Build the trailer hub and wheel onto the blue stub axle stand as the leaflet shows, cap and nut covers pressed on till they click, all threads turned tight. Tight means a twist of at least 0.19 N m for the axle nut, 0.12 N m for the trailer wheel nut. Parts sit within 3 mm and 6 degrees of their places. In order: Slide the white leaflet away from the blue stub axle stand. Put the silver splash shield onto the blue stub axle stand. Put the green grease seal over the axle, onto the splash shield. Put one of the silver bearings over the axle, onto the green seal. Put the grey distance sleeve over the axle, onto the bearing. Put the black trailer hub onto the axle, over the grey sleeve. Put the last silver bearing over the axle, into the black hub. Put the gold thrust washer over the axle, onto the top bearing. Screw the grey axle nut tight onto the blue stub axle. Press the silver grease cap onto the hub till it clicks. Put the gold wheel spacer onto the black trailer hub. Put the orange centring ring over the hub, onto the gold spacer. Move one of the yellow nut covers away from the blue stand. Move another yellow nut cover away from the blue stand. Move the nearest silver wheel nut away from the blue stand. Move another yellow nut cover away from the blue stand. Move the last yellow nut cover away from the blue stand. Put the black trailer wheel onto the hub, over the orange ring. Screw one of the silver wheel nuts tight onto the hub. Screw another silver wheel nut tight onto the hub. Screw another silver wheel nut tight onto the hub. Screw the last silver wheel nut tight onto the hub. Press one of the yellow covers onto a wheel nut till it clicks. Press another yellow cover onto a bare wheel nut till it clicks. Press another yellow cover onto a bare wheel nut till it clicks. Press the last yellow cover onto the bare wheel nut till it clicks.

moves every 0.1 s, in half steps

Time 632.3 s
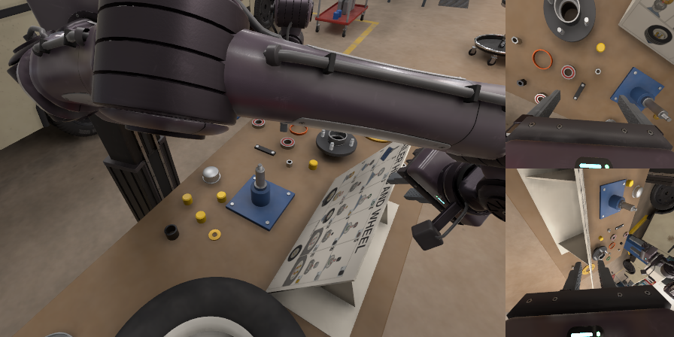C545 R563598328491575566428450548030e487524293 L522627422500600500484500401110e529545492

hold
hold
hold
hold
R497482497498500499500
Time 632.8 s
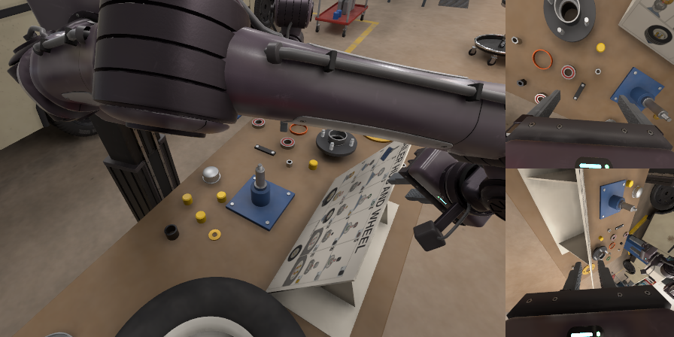C545 R563598328491575565428450548030e487523294 L522627422500600500484500401110e529545492

R498466486496500498500
R500472456487500499500
R502488428481500498500e507476523
R501498424481500498500e507484519
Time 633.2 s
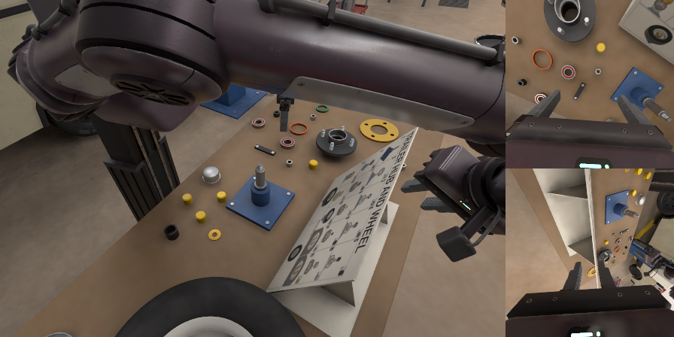C545 R564593316492581558428456553030e486518296 L522627422500600500484500401110e529545492

R496506430482500496500e515502520
R495510434482500496500e529522524
R490512434482500496500e541536531
R477518419477500496500e534538522
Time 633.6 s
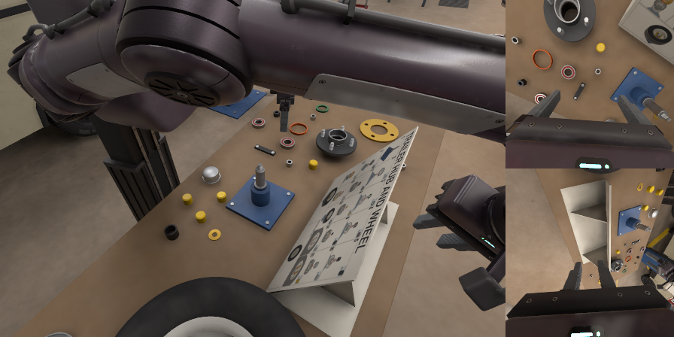C545 R563595301495589546427465558030e490521300 L522627422500600500484500401110e529545492

R458528404472500498500e511528496
R436536399468500499500e466504454
R418540408469500497500e431486425
R407540423469500497500
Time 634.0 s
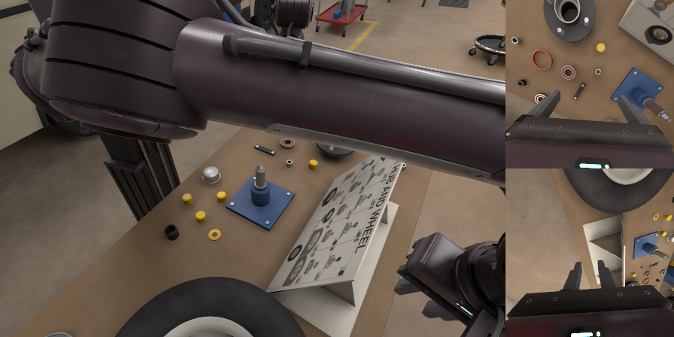C545 R550603280497597525426481565030e482521290 L522627422500600500484500401110e529545493

R404542439469500497500
R411544453471500496500
R425546466473500497500
R452540480481500498500e459524470
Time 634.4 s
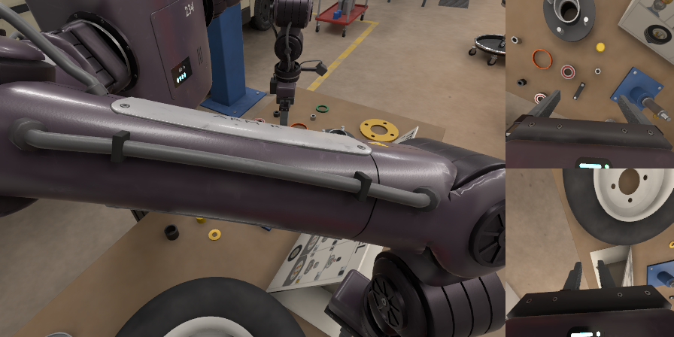C545 R532613270500600504426497567030e462522276 L522627422500600500484500401110e529545492

R474530490487498499500
R488516497
R495504502
hold
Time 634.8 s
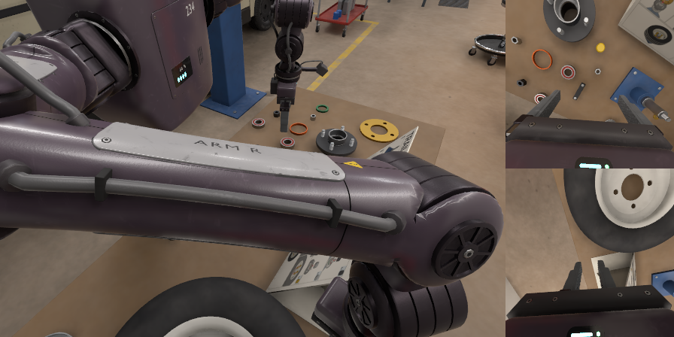C545 R530617270500600500425500566030e459524273 L522627422500600500484500401110e529545492

hold
hold
hold
R499498502
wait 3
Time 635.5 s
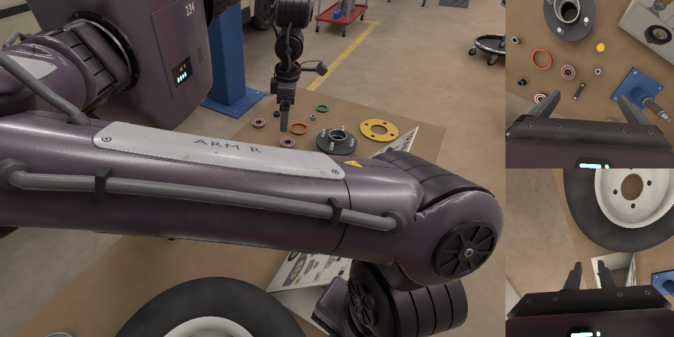C545 R530617270500600500425500566030e459524274 L522627422500600500484500401110e529545492

B497501499
B489505494
R497496503 B478510489
B468515484
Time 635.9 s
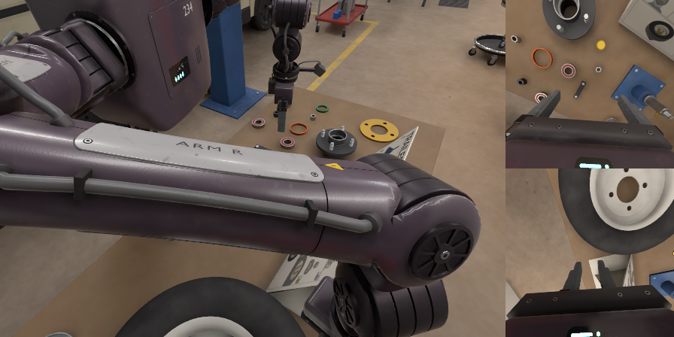C545 R527617270500600501426499567030e452524277 L521627422500600501483501401110e527545494

B459520479
B452524475
B447526472
B444527471
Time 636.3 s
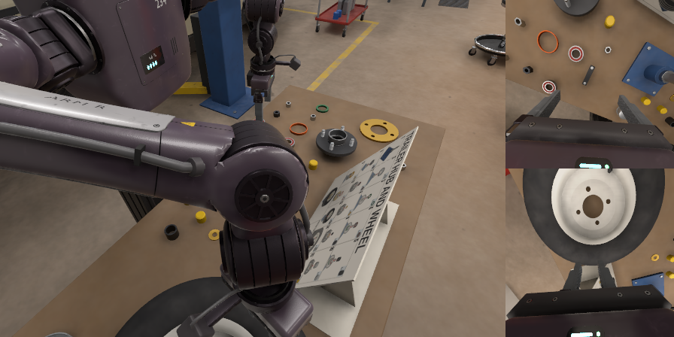C545 R499616282500600500432500573030e428524292 L504627434500600500475500403110e517545504

B443528470
B443528470
B445527471
B449525473
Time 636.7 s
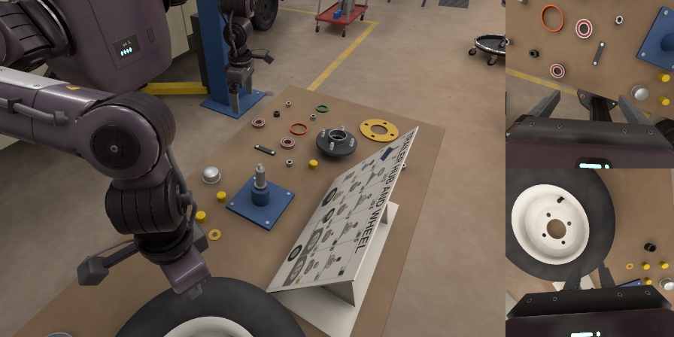C545 R468616296500600500439500579030e399524313 L488627447500600500467500406110e508545515

B456522477
B464518481
B473513486
B483508491
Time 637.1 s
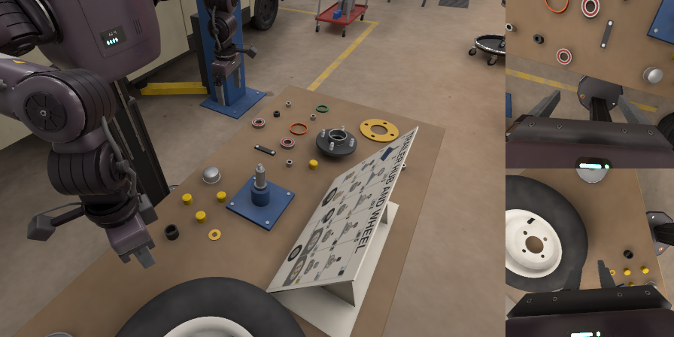C545 R449616308500600500443500582030e382524328 L478627458500600500461500408110e502545524

hold
hold
hold
hold
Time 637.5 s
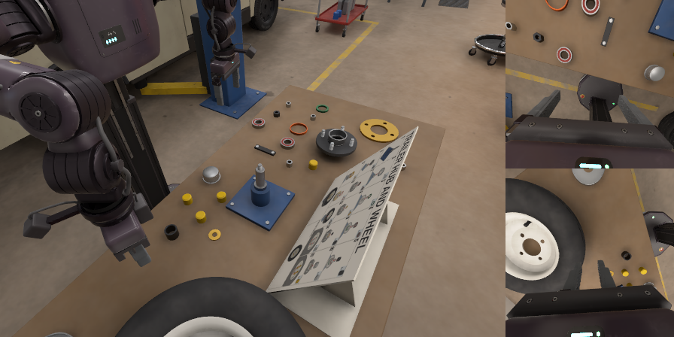C545 R448617308500600500444500583030e380524330 L478627457500600500461500408110e501545525

hold
hold
hold
hold
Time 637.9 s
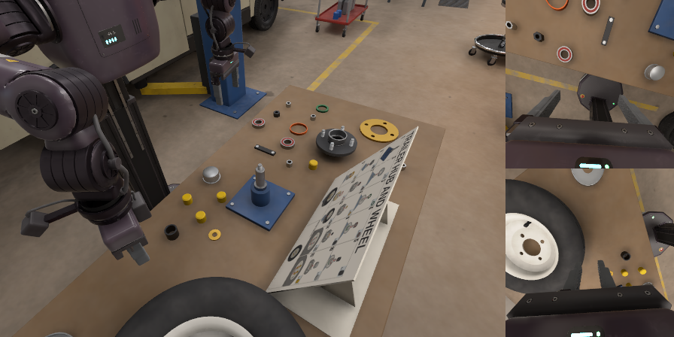C545 R448616309500600500444500583030e379524330 L477627458500600500461500408110e501545525

hold
hold
R484494491
R467492476500500500497
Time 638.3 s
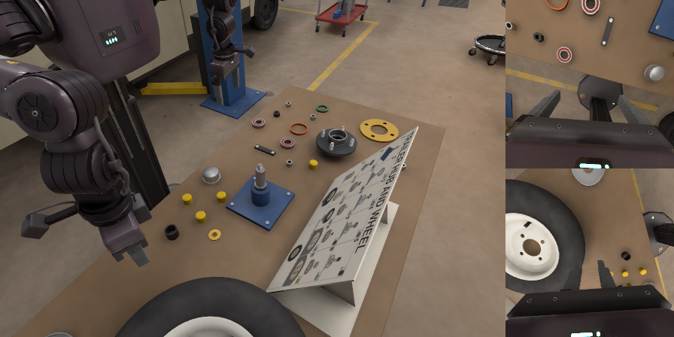C545 R447616308500600500444500583030e379524330 L477627458500600500461500408110e501545525

R445506456
R431526438e464532488
R426542431e462544487
R423548432e469540490
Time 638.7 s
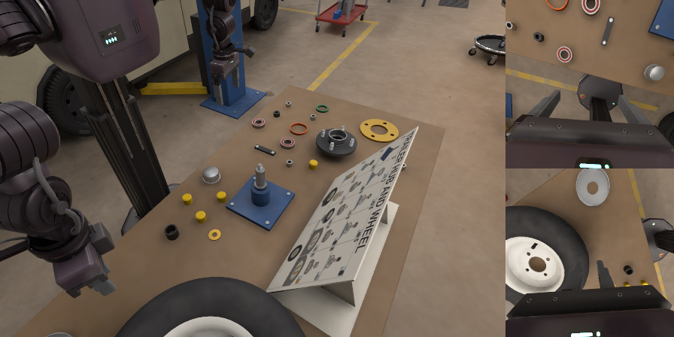C545 R433621295500600501444499583027e370530328 L477627458500600500461500408110e501545525

R426552436e473544492
R428554437e476544494
R427558438e485542495
R432560441e498544495
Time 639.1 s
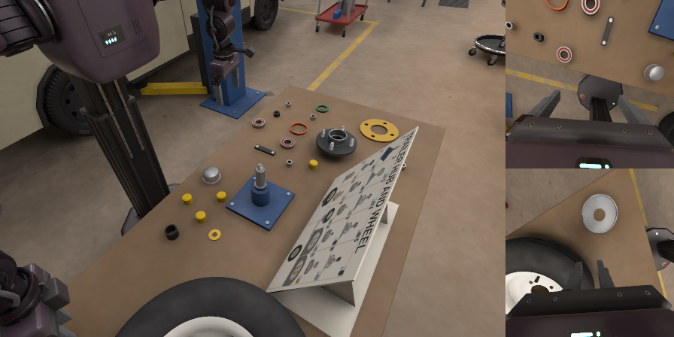C545 R418634281500600501444499583027e364540326 L477627458500600500461500408110e501545525

R436566443498502499500e506544496
R439570446e516546498
R448572455
R458570466
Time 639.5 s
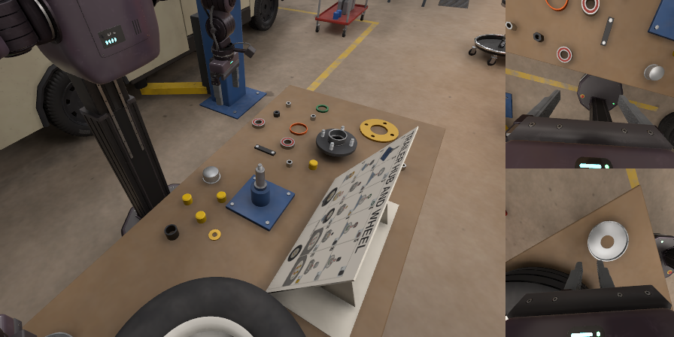C545 R404650268501600501445500583027e367549326 L477627458500600500461500408110e501545525

R473556481
R490536493
R497516501
hold
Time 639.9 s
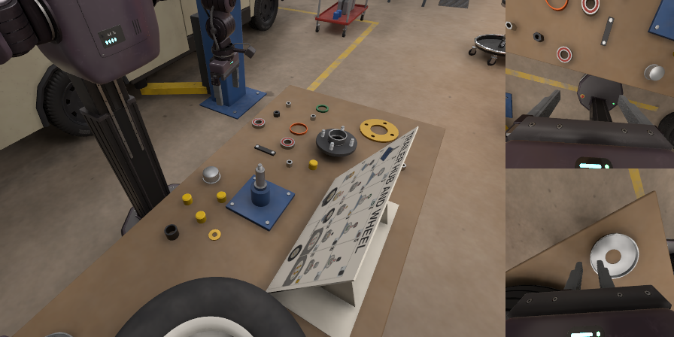C545 R401659265501600501444500583027e371555326 L477627458500600500461500408110e501545525

hold
hold
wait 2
R501496503
hold
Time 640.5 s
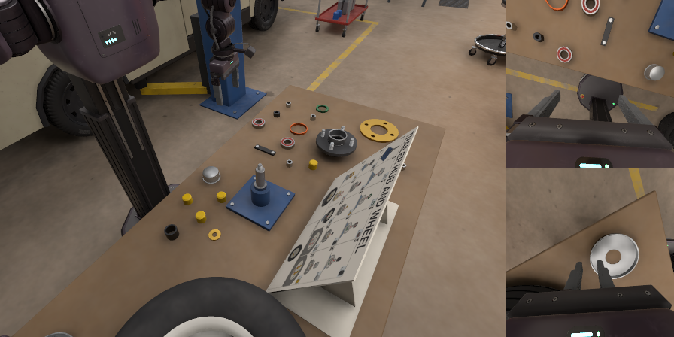C545 R401659265501600500445500583027e370555326 L477627458500600500461500408110e501545525

R500496504
hold
hold
hold
R499518506
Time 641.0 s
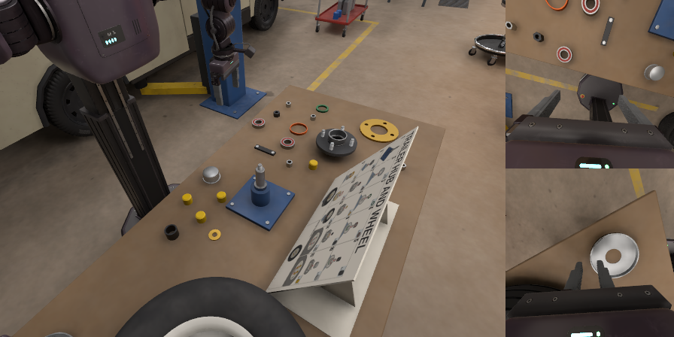C545 R401659265501600500445500583027e370555326 L477627458500600500461500408110e501545525

R501540507
R501542507
R500532504
R498516504
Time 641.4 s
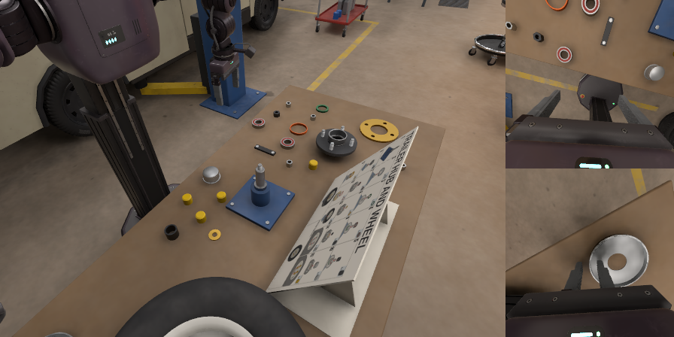C545 R401668266500600501445500583027e374560326 L477627458500600500461500408110e501545525

hold
hold
R499496502500500500473
R501498503
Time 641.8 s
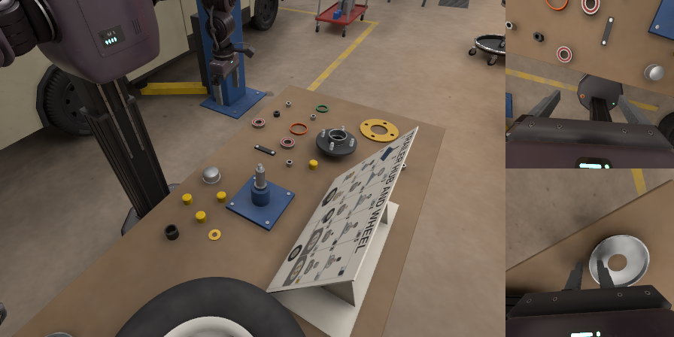C545 R401668266501600501445500583027e374560326 L477627458500600500461500408110e501545525

hold
hold
hold
hold
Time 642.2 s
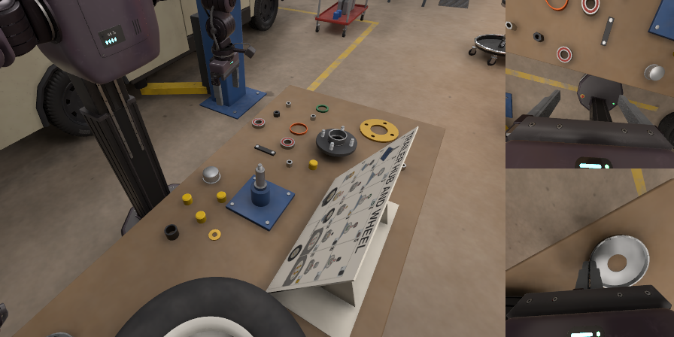C545 R401668266501600501445500583002e374561326 L477627458500600500461500408110e501545525

R498496504
hold
hold
R500470504
R502440505
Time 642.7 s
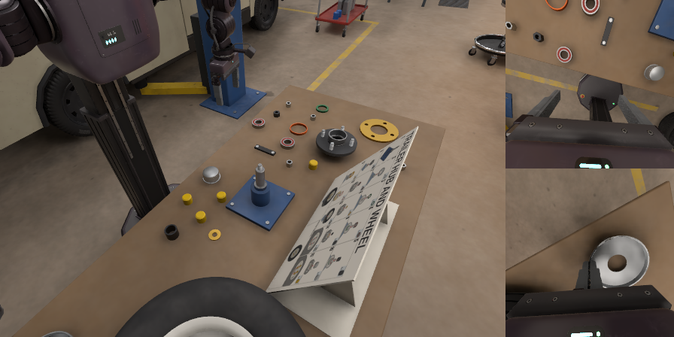C545 R402664266501600500445500583001e373559326 L477627458500600500461500408110e501545525

R514416517
R530406535
R553408552
R567420565
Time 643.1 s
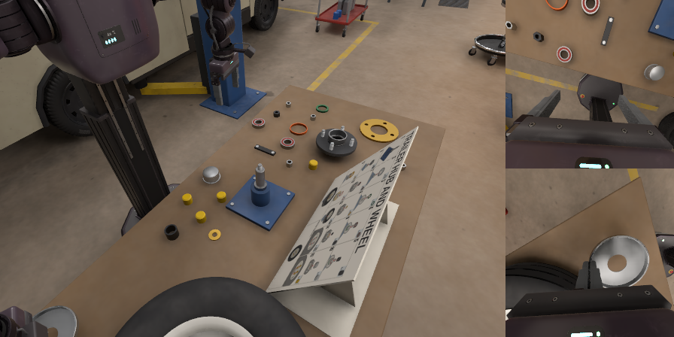C545 R410645274501600500444501583001e364549326 L477627458500600500461500408110e501545525

R578432575e504468500
R583442579
R586450582
R585456584
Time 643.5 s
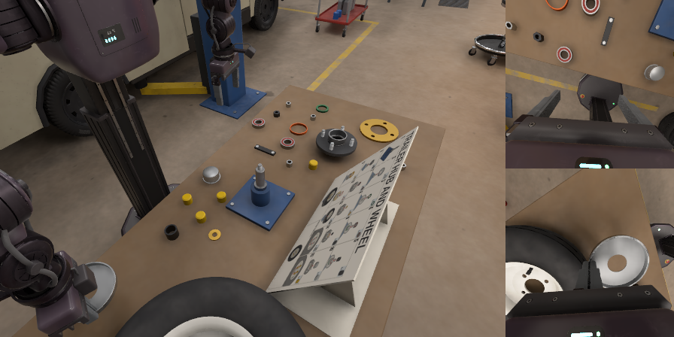C545 R428634291501600500445500583001e365543326 L477627458500600500461500408110e501545525

R587458585e552472501
R587462583e562468504
R589466584e567474506
R590470587e578472511
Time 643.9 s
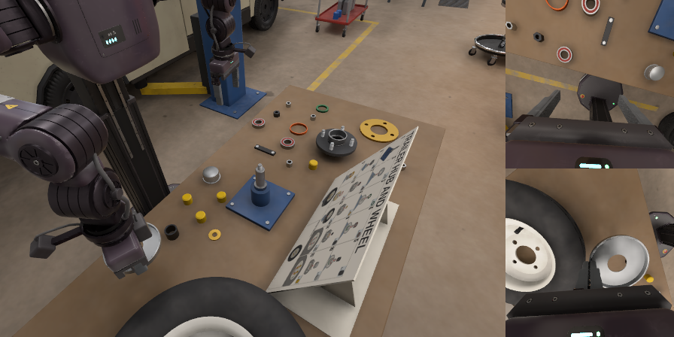C545 R448626309500600500445500583001e377538326 L477627458500600500461500408110e501545525

R588474586e585476516
R588476586e584474523
R588478586e590476530
R588480586e589482536
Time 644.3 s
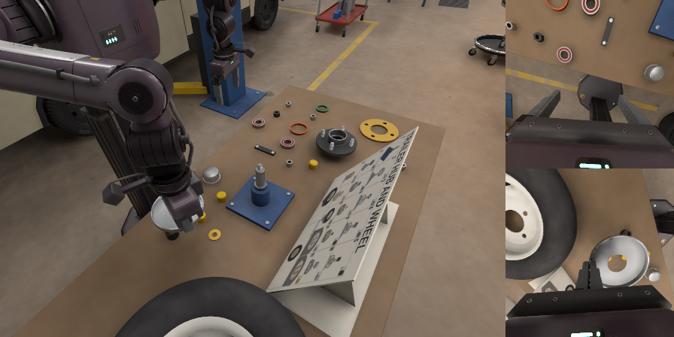C545 R468621327500600500445500583001e394532331 L477627458500600500461500408110e501545525

R588484586e593494542
R590486587e596488554
R590490587e597490563
R588492586e594502569
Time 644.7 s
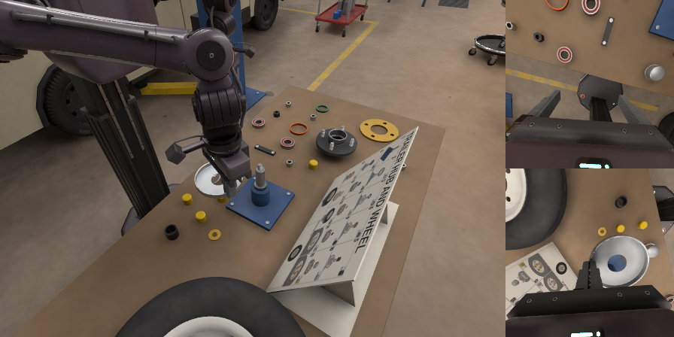C545 R488619346500600500445500583002e414529342 L477627458500600500461500408110e501545525

R587500585e591516576
R586506582e588524586
R573516572e578532585
R558522557e561534578
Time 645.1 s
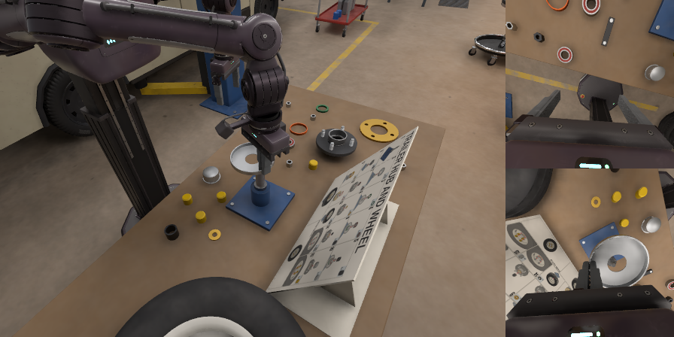C545 R505621362500600500445500583002e432533359 L477627458500600500461500408110e501545525

R532532532
R508534510
R496522498
hold
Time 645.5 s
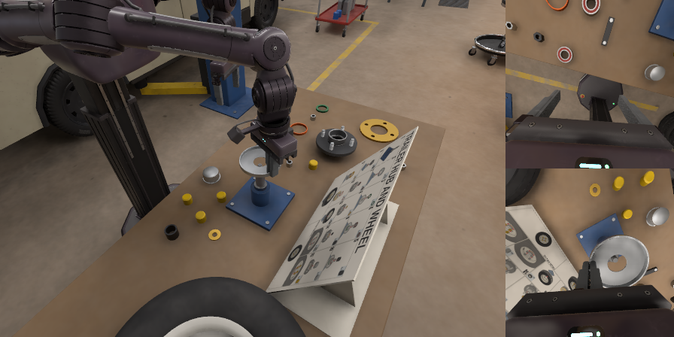C545 R510628366500600500445500583001e436538365 L477627458500600500461500408110e501545525

hold
hold
hold
hold
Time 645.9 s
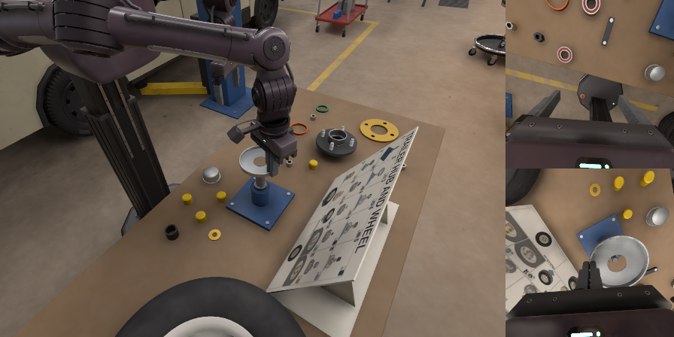C545 R510628366500600500445500583001e436538365 L477627458500600500461500408110e501545525

R493498497
R491500496
hold
R494498499
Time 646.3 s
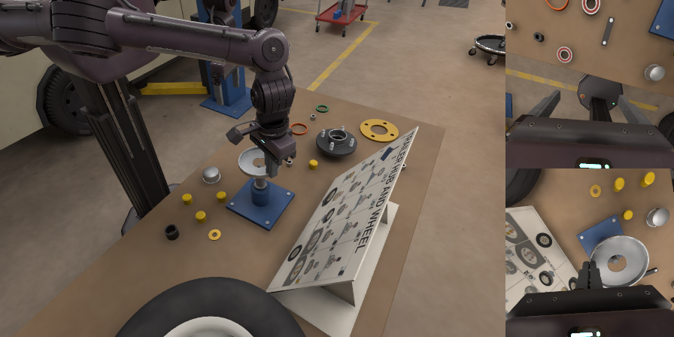C545 R509628365500600500445500583001e436538364 L477627458500600500461500408110e501545525

hold
hold
R495506502
R495516502
R496532500
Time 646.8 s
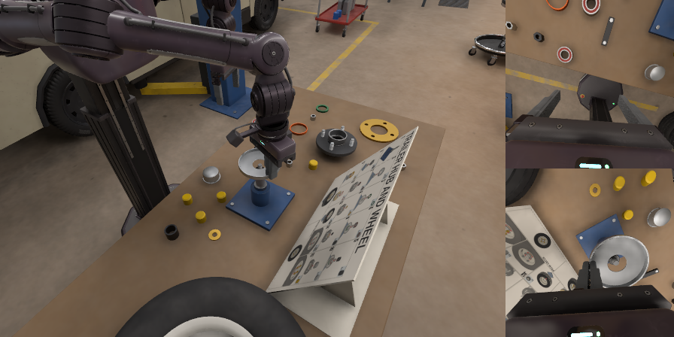C545 R509630366500600500445500583001e436539364 L477627458500600500461500408110e501545525

R496546500
R496550500
R496550500
R496550500
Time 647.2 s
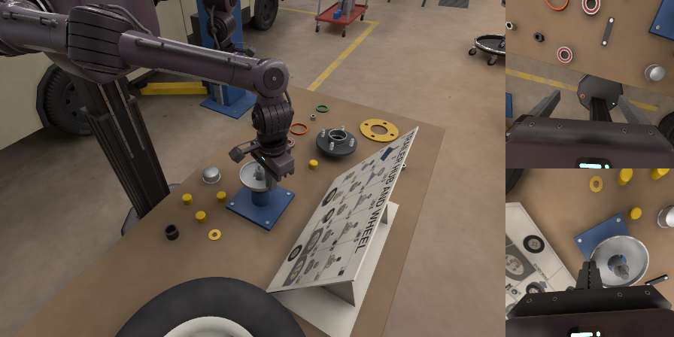C545 R509642366500600500445500583001e437546366 L477627458500600500461500408110e501545525

R496548500
R496536498
R496522500
R495512502
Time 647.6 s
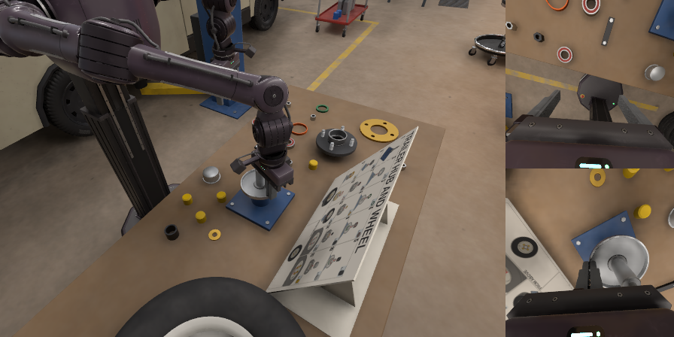C545 R509649366500600500444500583001e438551368 L477627458500600500461500408110e501545525

R496506500
R496504500
R494504499
hold
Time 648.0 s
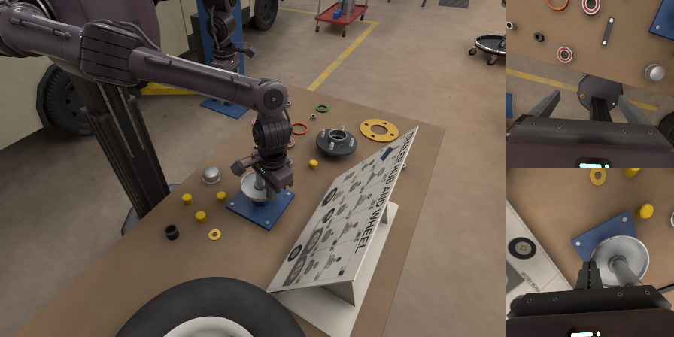C545 R509651366500600500445500583001e438553368 L477627458500600500461500408110e501545525

hold
hold
R496500500500500500517
hold
hold
